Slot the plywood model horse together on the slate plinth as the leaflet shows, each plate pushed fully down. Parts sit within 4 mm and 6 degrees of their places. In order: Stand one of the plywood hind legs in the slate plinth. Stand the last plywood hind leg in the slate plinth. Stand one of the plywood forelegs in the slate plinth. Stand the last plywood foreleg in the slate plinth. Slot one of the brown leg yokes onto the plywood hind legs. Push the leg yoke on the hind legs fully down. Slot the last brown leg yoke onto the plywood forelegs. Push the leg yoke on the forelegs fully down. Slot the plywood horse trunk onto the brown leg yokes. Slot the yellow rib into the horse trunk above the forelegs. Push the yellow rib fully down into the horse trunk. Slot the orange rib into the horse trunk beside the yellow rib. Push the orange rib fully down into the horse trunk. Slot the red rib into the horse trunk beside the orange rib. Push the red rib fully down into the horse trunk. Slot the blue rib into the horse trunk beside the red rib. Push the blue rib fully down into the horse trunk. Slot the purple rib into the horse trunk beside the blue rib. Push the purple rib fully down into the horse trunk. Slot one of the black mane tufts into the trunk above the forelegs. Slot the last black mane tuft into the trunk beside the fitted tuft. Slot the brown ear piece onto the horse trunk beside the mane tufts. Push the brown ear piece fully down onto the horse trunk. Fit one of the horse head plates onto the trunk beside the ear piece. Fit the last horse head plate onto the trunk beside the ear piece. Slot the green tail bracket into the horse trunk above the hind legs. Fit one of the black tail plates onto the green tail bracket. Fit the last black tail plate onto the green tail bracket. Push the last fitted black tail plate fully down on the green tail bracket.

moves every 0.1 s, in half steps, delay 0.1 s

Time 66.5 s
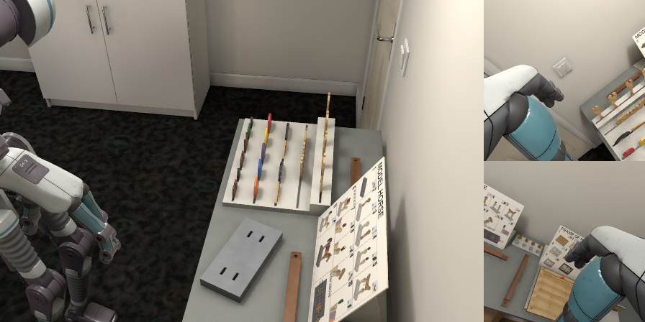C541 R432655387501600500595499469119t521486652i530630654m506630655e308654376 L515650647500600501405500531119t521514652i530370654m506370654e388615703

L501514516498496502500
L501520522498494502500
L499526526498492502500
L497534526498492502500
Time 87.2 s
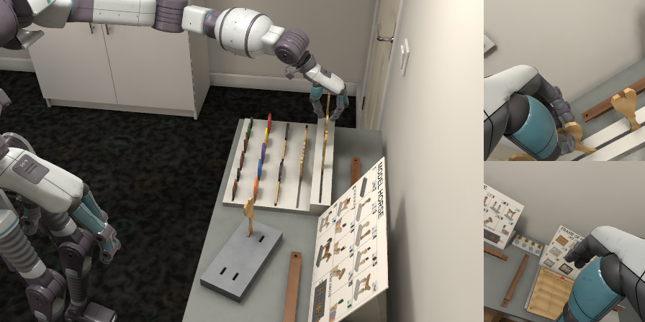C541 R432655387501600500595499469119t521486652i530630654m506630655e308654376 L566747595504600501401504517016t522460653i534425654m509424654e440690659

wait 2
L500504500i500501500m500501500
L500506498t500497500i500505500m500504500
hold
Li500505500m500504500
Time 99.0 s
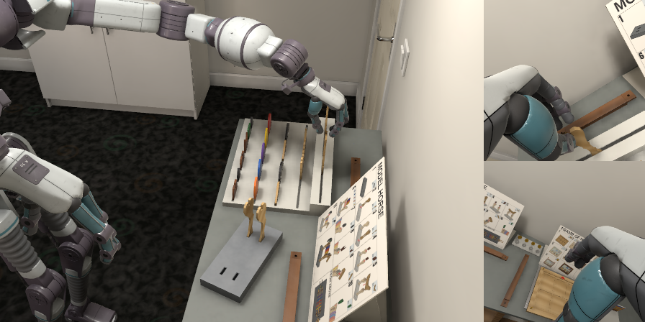C541 R432655387501600500595499469119t521486652i530630654m506630655e308654376 L562744569503600501401503517016t522460653i534424655m509424654e446691647

L500518502
hold
hold
L500500500
Li500502500m500502500
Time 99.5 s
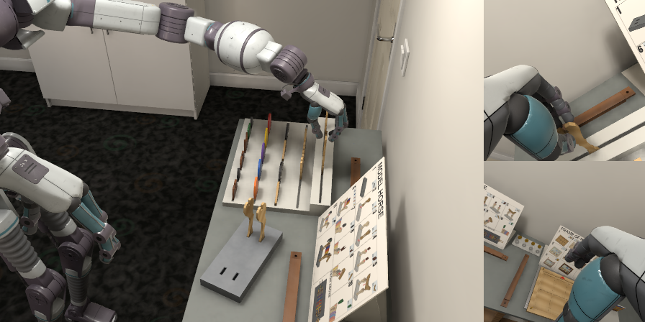C541 R432655387501600500595499469119t521486652i530630654m506630655e308654376 L562747569504600501401504517016t522460653i534424655m509424654e445693647

L500504500t500496500i500505500m500505500
L500504498i500505500m500505500
Li500505500m500505500
Lt499497501i500505500m500505500
L500500500t499497501i500505500m500505500
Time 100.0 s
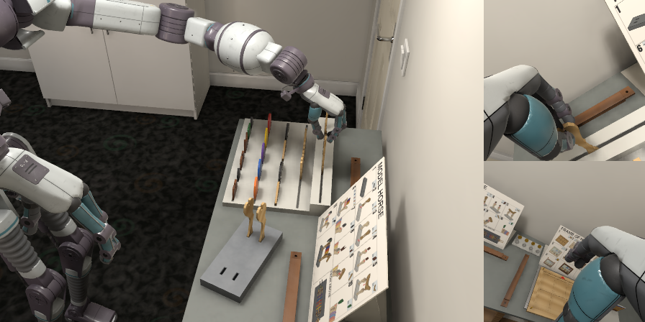C541 R432655387501600500595499469119t521486652i530630654m506630655e308654376 L562748569504600501401503517007t522457653i534429655m509429655e445693647

Lt500496500i500505500m500505500
Lt501494498i499503499m500502499
Lt502483493i498507496m499507495
Lt503472489i497512494m498512493
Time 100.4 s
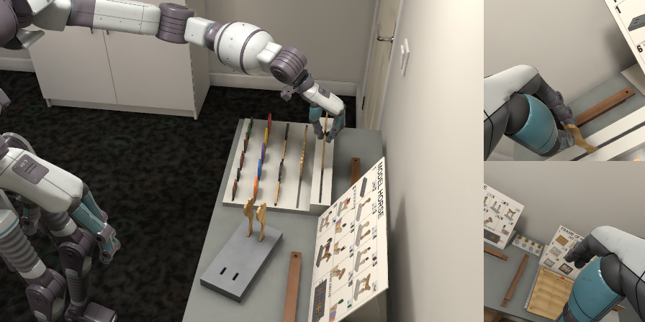C541 R432655387501600500595499469119t521486652i530630654m506630655e308654376 L562748569504600501401504517003t521456654i534433655m509433655e445693647

Lt504471488i497514494m498513493
hold
Lm499513493
Li497514494
L500498500
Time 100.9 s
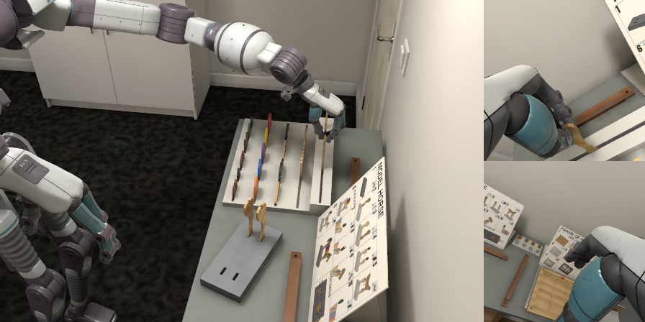C541 R432655387501600500595499469119t521486652i530630654m506630655e308654376 L562748569504600501401504517000t521453653i533433654m507433654e445693647

hold
hold
L498478500
L498458500e506478508
L496436492
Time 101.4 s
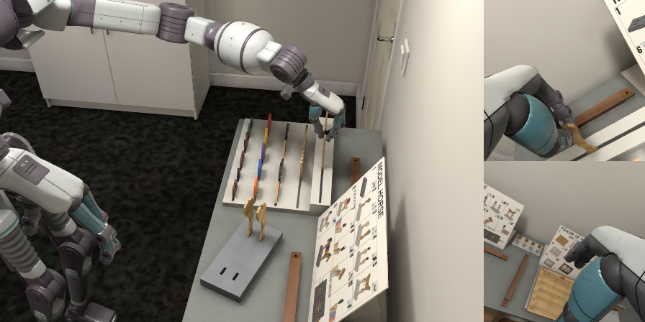C541 R432655387500600500595500469119t521486652i530630654m506630655e308654376 L562745569504600501401504517000t521453653i533433654m507433654e445693647

L487434478
L472438443500504500500
L461450409500506500500
L454466386500508502500e522496457
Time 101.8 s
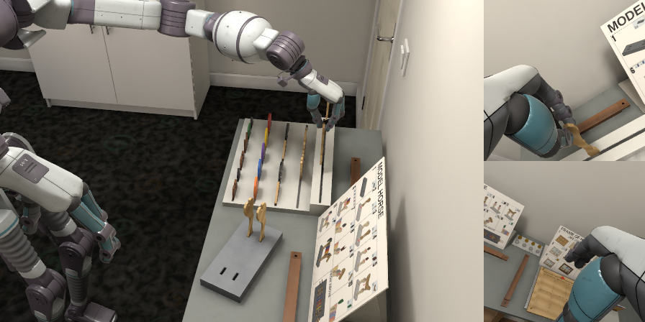C541 R432655387501600500595499469119t521486652i530630654m506630655e308654376 L558733561504600500402504518000t521453653i533433654m507433654e447688647

L454476380500510502500e524498447
L451486378500510502500e522502441
L449488378500512500500e520506437
L447492378500512500500e520508435
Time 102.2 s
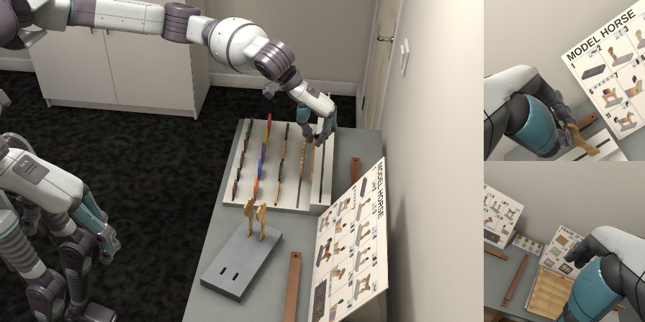C541 R432655387500600500595499469119t521486652i530630654m506630655e308654376 L548728537504600500403503524000t521453653i533433654m507433654e451688637

L446498380500512500500e518510433
L442500380500512500500e515510431
L440498382500512500500e511508432
L434502384500514502500e510510434
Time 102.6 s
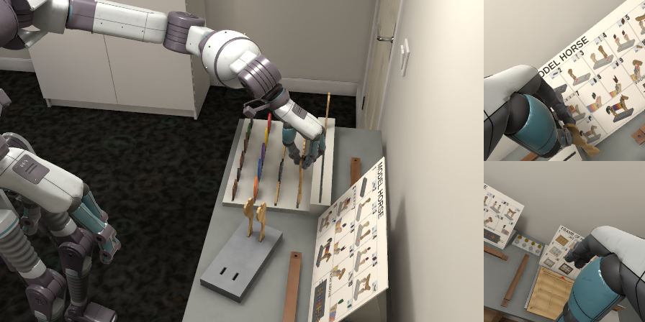C541 R432655387500600500595499469119t521486652i530630654m506630655e308654376 L537727513504600500405504532000t521453653i533433654m507433654e455690624

L428506389500514502500e508514436
L420508395500512500500e504516440
L414508401500512500500e500516444
L407510409498512500500e496516450
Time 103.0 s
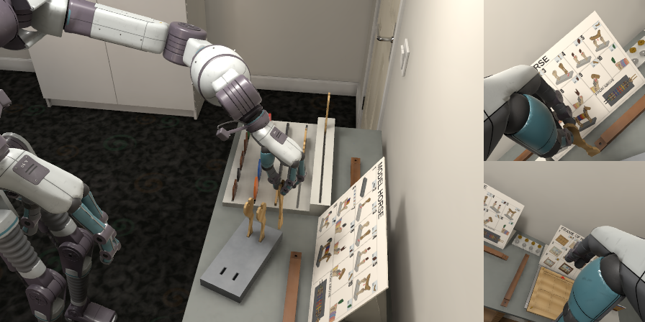C541 R432655387500600500595500469119t521486652i530630654m506630655e308655376 L522729490504600500409503541000t521453653i533433654m507433654e456693610

L399516420498510500500e494522454
L389524434500510500500e491528464
L386532446500508502500t503472488i497515493e489532470
L397544466500506500500
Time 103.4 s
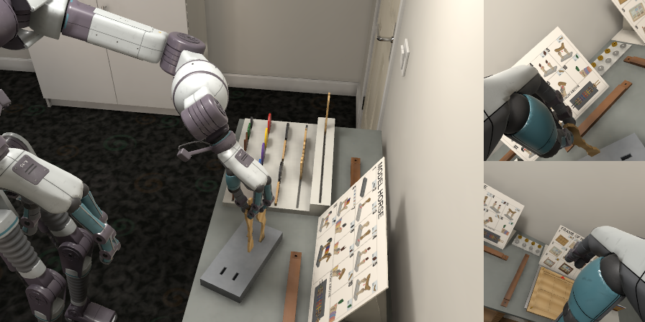C541 R432655387500600500595500469119t521486652i530630654m506630655e308654376 L500733475504600499412504547000t521453653i533433654m507433654e455697601

L411554481
L446558494500502502500
L478548499
L498530500
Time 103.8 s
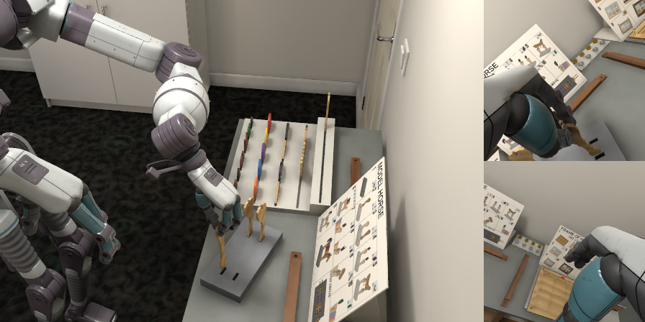C541 R432655387501600500595499469119t521486652i530630654m506630655e308655376 L485743471504600499413504549000t521453653i534434654m507433654e452705599

hold
hold
hold
hold
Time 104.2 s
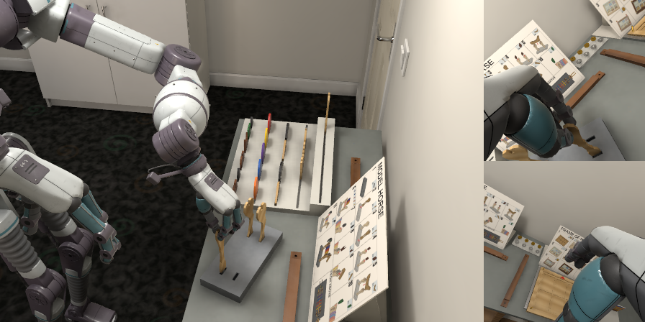C541 R432655387501600500595499469119t521486652i530630654m506630655e308654376 L485745471503600499413503550000t521453653i534434654m507433654e451707600

L502502500502500500500
L504504498504500500500
L502506496
L500510498
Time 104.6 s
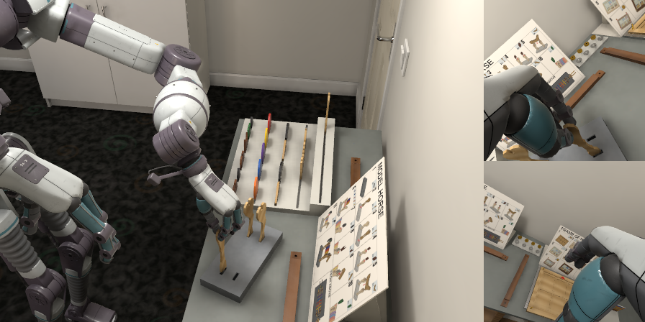C541 R432655387501600500595499469119t521486652i530630654m506630655e308654376 L486746471503600500413502550000t521453653i534434654m507433654e451706599

L500512500
L500512500
L500512500e500498500
L500512500
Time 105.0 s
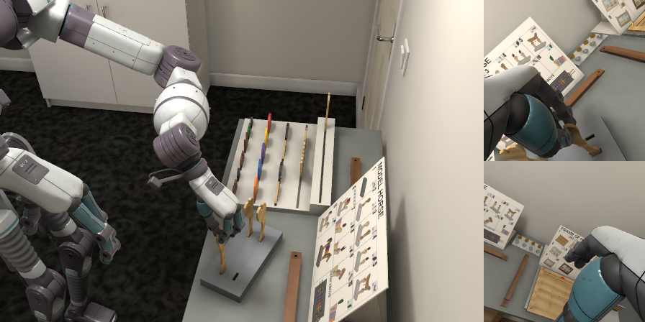C541 R432655387501600500595499469119t521486652i530630654m506630655e308654376 L486748471503600501413502550000t521453653i534434654m507433654e450707599

L500512500
L500514500
L500512500
L500510500
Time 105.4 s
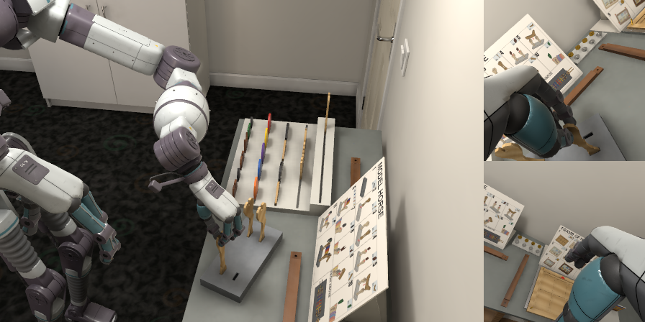C541 R432655387500600500595499469119t521486652i530630654m506630655e308654376 L486751471503600501413502550000t521453653i534434654m507433654e450708599

L500510500i496516493
L500510500
L500506500500498500500
L500506500
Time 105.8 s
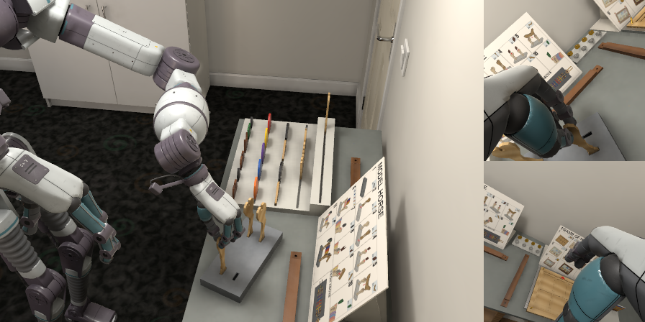C541 R432655387501600500595499469119t521486652i530630654m506630655e308654376 L486753471503600501413502550000t521453653i535434654m507433654e450708599

L500504500
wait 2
Lt502486495i497508497m500507497
Lt501500500i500501500m500501500
Lt500501500i500499500m500499500
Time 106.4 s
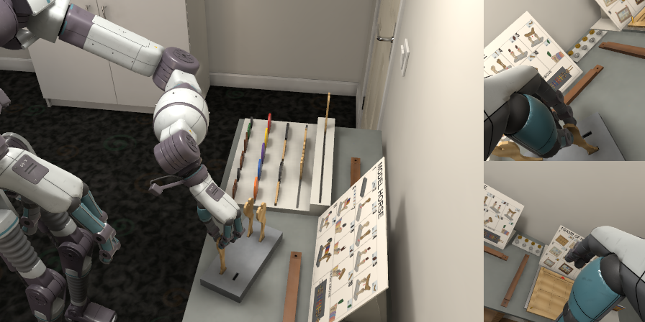C541 R432655387501600500595499469119t521486652i530630654m506630655e308654376 L486753471503600501413502549000t521454653i534434654m507433654e449709599

hold
Lt500499500i500499500m500499500
Lt500500499i500499500m500499500
Lt500504500i500495500m500494500
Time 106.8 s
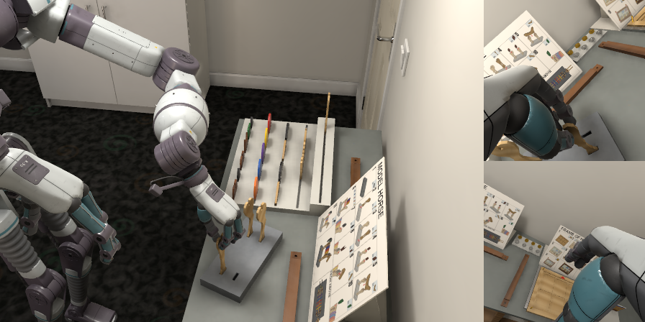C541 R432655387501600500595499469119t521486652i530630654m506630655e308654376 L486753471503600501413502549004t521456653i535432654m507431654e449709599

Lt500505500i500492500m501492500
Lt501504500i499493500m501494500
Lt501501500i499497500m501498500
L500492500m501500500
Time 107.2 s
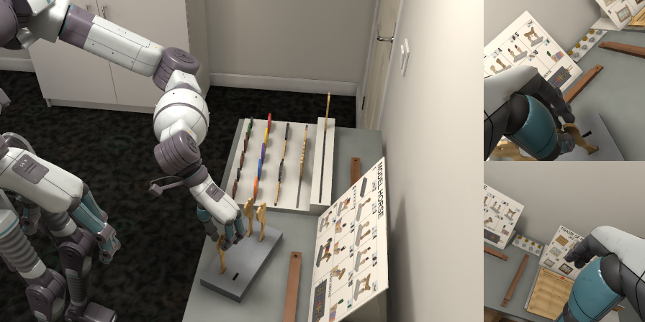C541 R432655387501600500595499469119t521486652i530630654m506630655e308654376 L486753471503600501413502549016t521460653i534425654m508424654e449709599

L500474500
L502456502
L502446504
L513442526e517468519
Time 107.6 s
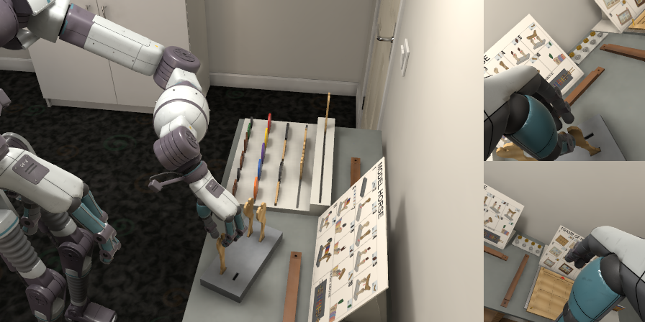C541 R432655387501600500595499469119t521486652i530630654m506630655e308654376 L486749471503600501413502549016t521460653i534425654m509424654e450707599

L532438555e518462547
L551444586500496500500e513464576
L560454606500494502500e505470588
L562466614500494502500e497474594
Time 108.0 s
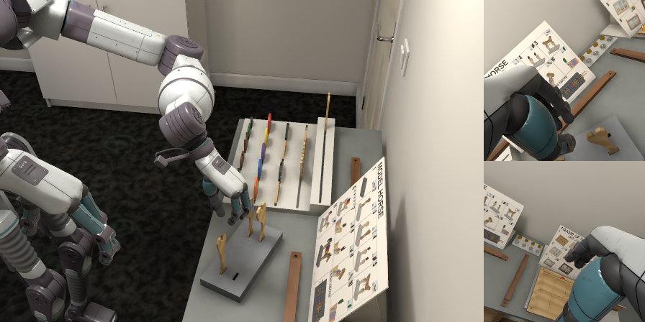C541 R432655387501600500595499469119t521486652i530630654m506630655e308654376 L491737480504600501412503548016t521460653i534425654m509424654e453701607

L564472616500492500500e493474594
L564476614500492500500e489476590
L564482614500492500500e485476589
L566482616500492500500e481476585
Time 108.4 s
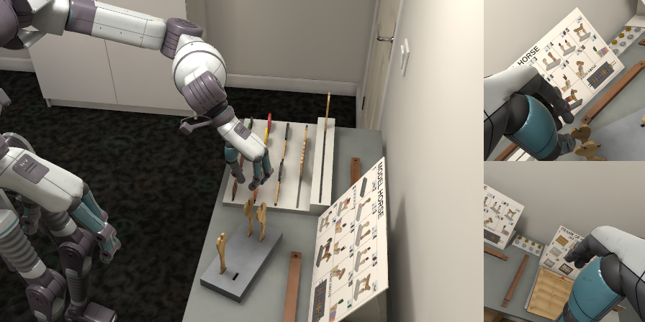C541 R432655387501600500595499469119t521486652i530630654m506630655e308654376 L504731504503600500410503543016t521460653i534425654m509424654e452696626

L566482616500490500500e479474581
L566486618500490500500e479476575
L566488616500490500500e477478571
L564488616500490500500e476478567
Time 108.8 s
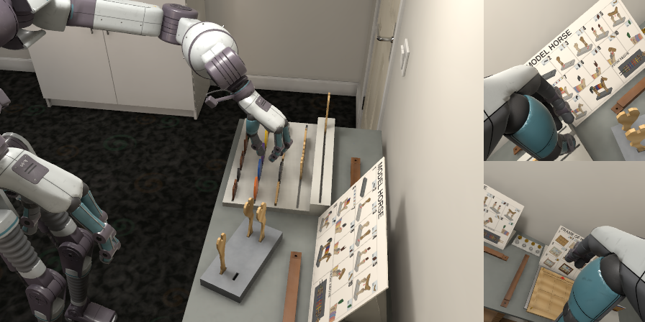C541 R432655387501600500595499469119t521486652i530630654m506630655e308654376 L518727527503600500407503538016t521460653i534425654m509424654e448691643

L566486616500490500500e476476563
L564490616500490500500e476478557
L564490616500490500500e476478553
L566490616500490498500e476478547
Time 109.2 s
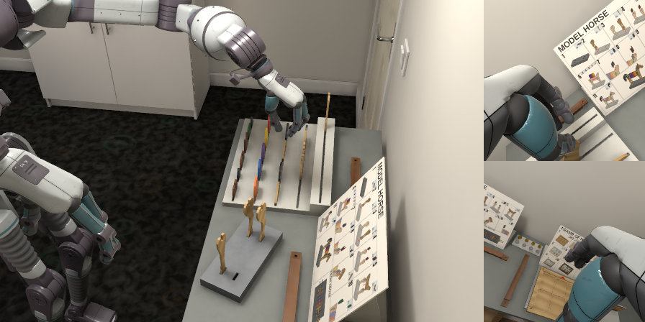C541 R432655387501600500595499469119t521486652i530630654m506630655e308655376 L531725551503600501405502531016t521460653i534425654m509424654e443686656

L566494616500490498500e478482543
L566494616500492498500e479482537
L564496616500492500500e483484533
L566496618500492500500e485484527
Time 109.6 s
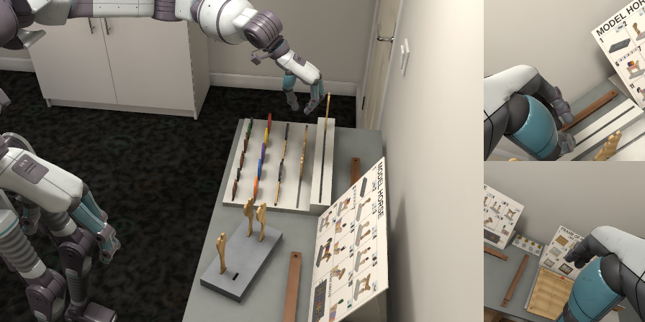C541 R432655387501600500595499469119t521486652i530630654m506630655e308654376 L544723574503600501403503525016t521460653i534425654m509424654e439682665

L564502618500492498500e489488520
L566502616500492498500e491488516
L564506616500492498500
L562518612500494498500
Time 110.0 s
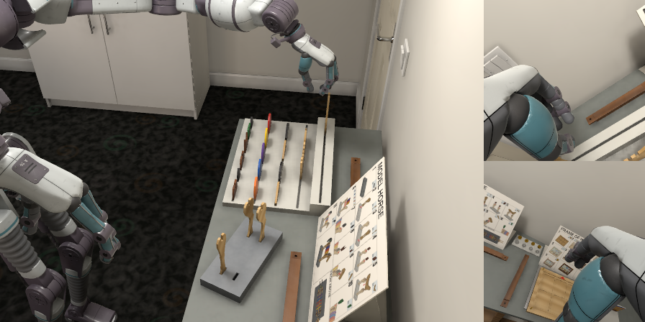C541 R432655387501600500595499469119t521486652i530630654m506630655e308654376 L558723598503600500402503520016t521460653i534425654m509424654e436679669

L560530602500496498500
L545542578
L526548545
L511538518
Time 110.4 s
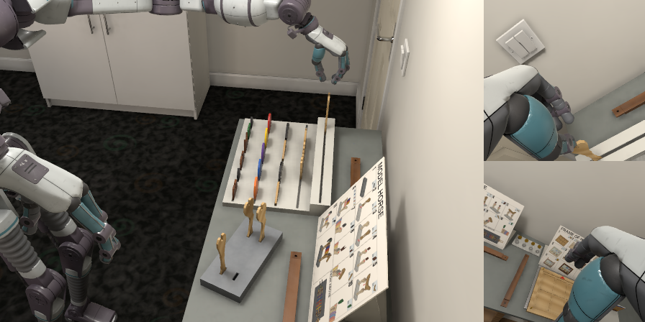C541 R432655387501600500595499469119t521486652i530630654m506630655e308654376 L569728619503600500401503517016t521460653i534425654m509424654e437680668

L502522502
hold
hold
hold
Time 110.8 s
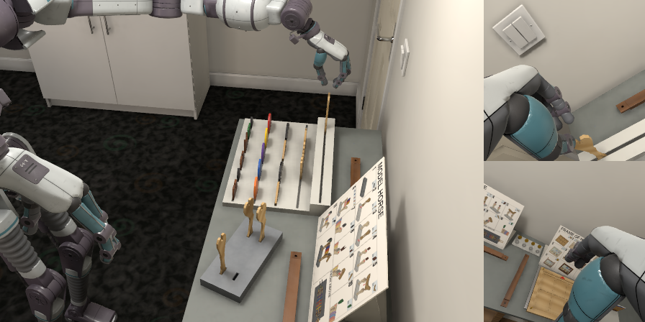C541 R432655387501600500595499469119t521486652i530630654m506630655e308654376 L571733621504600500402504517016t521460653i534425654m509424654e437682668

hold
hold
L500502500
hold
hold
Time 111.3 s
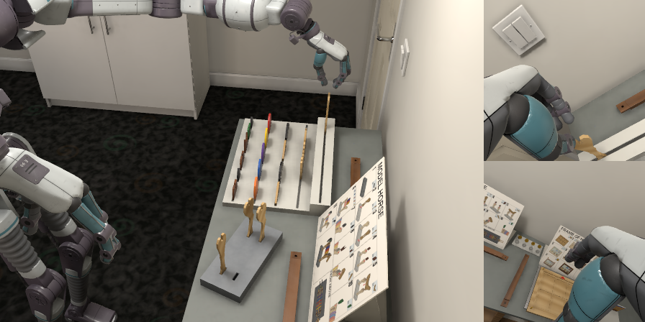C541 R432655387501600500595499469119t521486652i530630654m506630655e308654376 L571734621504600500402504517016t521460653i534425654m509424654e437682668

hold
L500518500
L498536500500498500500
L498552500e498512498
L500552500
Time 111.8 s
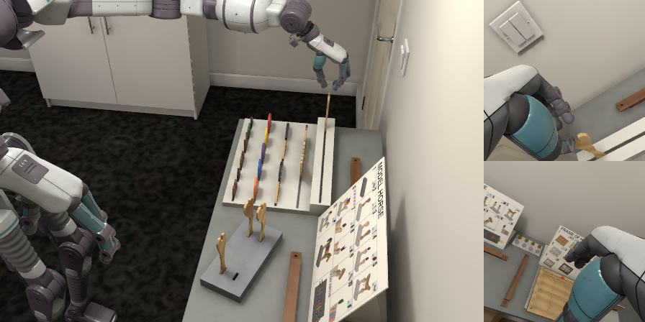C541 R432655387501600500595499469119t521486652i530630654m506630655e308654376 L570737621504600500401503516016t521460653i534425654m509424654e436683667

L500544500
L498536500
L500520500
hold
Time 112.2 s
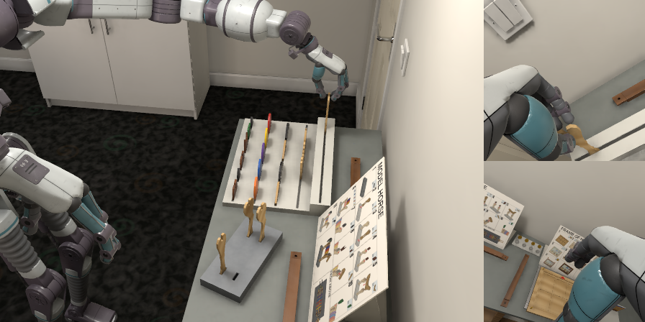C541 R432655387501600500595499469119t521486652i530630654m506630655e308655376 L570746621504600500401504516016t521460653i534425654m509424654e436686667

L500500500
hold
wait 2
L500504500t500497500i500502500m500503500
L500506500t500496500i500504500m500505500
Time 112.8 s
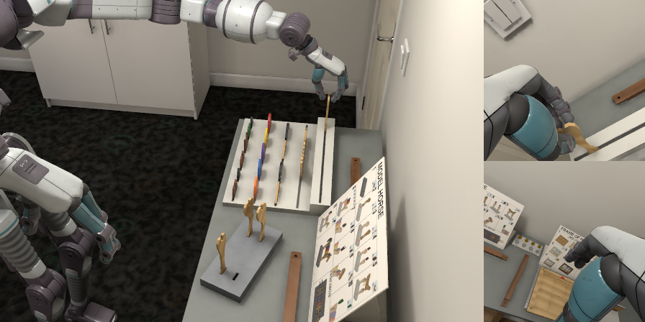C541 R432655387501600500595499469119t521486652i530630654m506630655e308654376 L570747621504600500401504516016t521460653i534425654m509424654e436686666

Lt500496500
Lt500496500i500504500m500505500
Lt500496500i500504500m500505500
Li500504500m500505500
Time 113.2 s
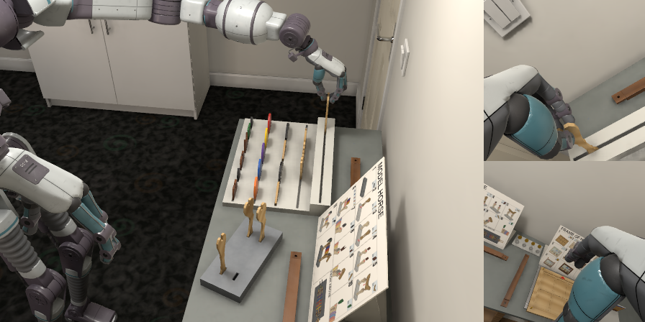C541 R432655387501600500595499469119t521486652i530630654m506630655e308654376 L570748621504600500401504516005t522455653i534429654m509430655e436686666

Lt500501500i500505500m500500499
Lt500499500i500501500m500501499
Lt501488496i499504498m499506497
Lt502476492i498508496m499511496
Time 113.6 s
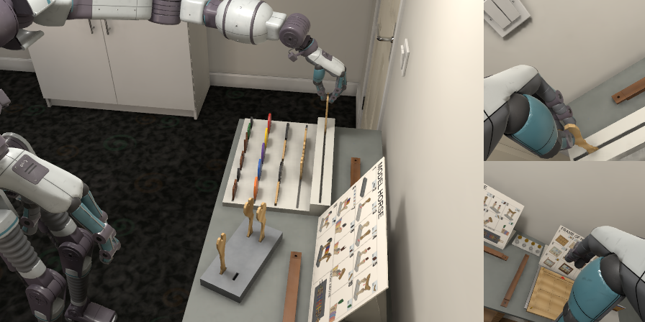C541 R432655387501600500595499469119t521486652i530630654m506630655e308654376 L570748621504600500401504516004t521456653i534432655m509432654e436686666

L500498500t504469487i497513494m499514493
L500478500t504471488m499514493
L500458498i497513495m498515493
L499438486
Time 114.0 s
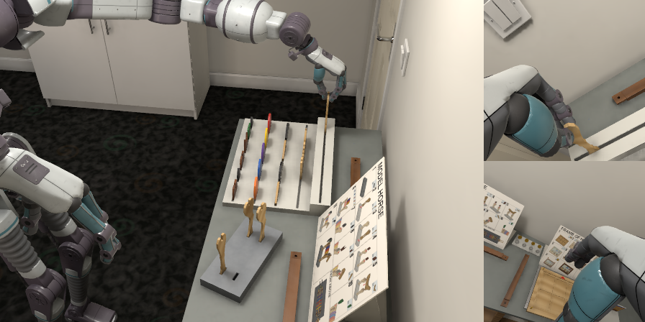C541 R432655387500600500595499469119t521486652i530630654m506630655e308655376 L571745621504600500401504516000t522453653i534433654m510433654e436686666

L497438468
L495440430500502500500
L490454396500504502500e525488471
L483468373500506502500e527494463
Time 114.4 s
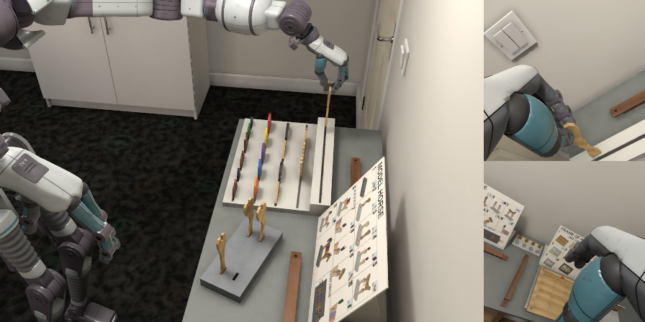C541 R432655387501600500595499469119t521486652i530630654m506630655e308654376 L570733612504600500402504517000t522453653i533432654m508434654e438683666

L477476367502508500500e527500461
L471484367500508500500e525508459
L465490369500508500500e524510457
L461490373500508502500e522510457
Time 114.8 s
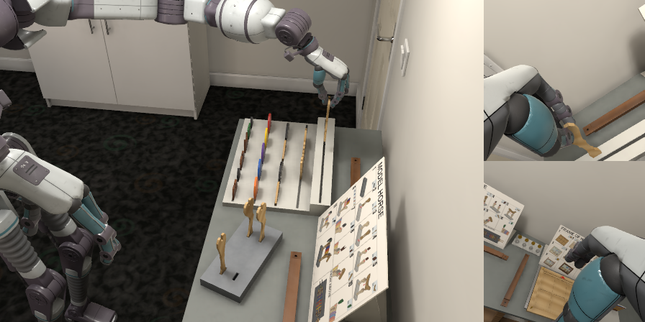C541 R432655387500600500595500469119t521486652i530630654m506630655e308655376 L565729585504600500402504522000t522453653i533432654m508434654e443683658

L457494371500510502500e522512455
L455496374500510500500e520514453
L453496374500510500500e520512451
L449496376498510500500e520510447
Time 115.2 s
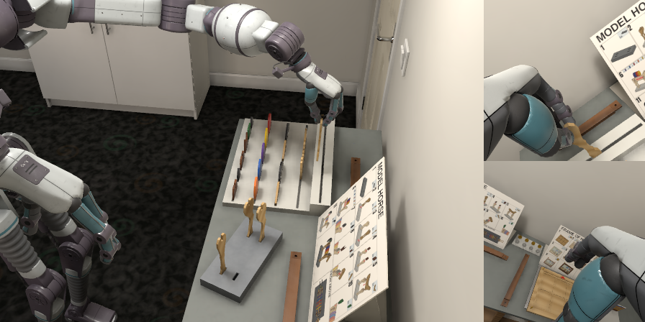C541 R432655387500600500595500469119t521486652i530630654m506630655e308655376 L556728559504600501404504528000t522453653i533432654m508434654e447685649

L443502376498510502500e518514445
L443500378500510500500e518514443
L442500380500510500500e518514441
L438504380500510500500e518514439
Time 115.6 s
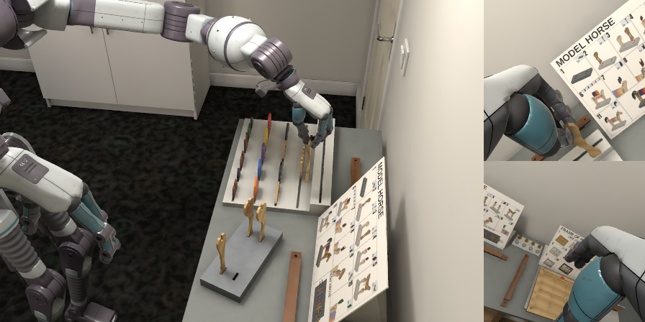C541 R432655387501600500595499469119t521486652i530630654m506630655e308654376 L545727534504600500406504535000t522453653i533432654m508434654e451688638

L434504382500510500500e516514437
L430504383500510500500e514514435
L428506387500508502500t502472488i497514494m499514492e512516434
L426508389500508502500e509516432
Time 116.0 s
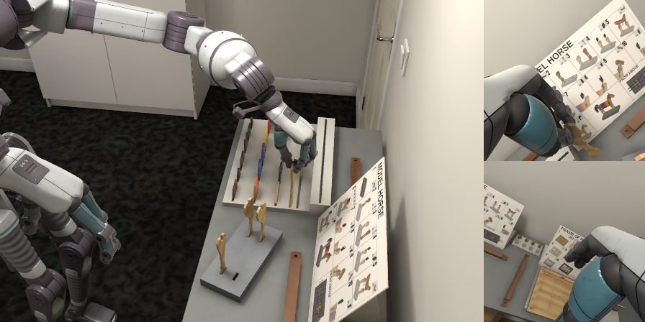C541 R432655387500600500595499469119t521486652i530630654m506630655e308654376 L531728510504600500409504541000t522453653i533432654m508434654e454691626

L424508391500508500500e507516432
L420512391500508500500e503516432
L414516395500508500500e501520430
L414520399500508500500e497522430
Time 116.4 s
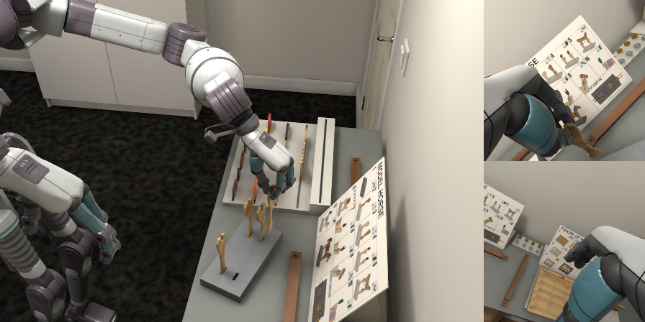C541 R432655387500600500595500469119t521486652i530630654m506630655e308654376 L515731488503600500411503546000t521453653i533432654m508434654e456694612

L412528405500506500500e493524432
L417540419500504500500e490530440
L430550435e484534453
L455558464e485534473
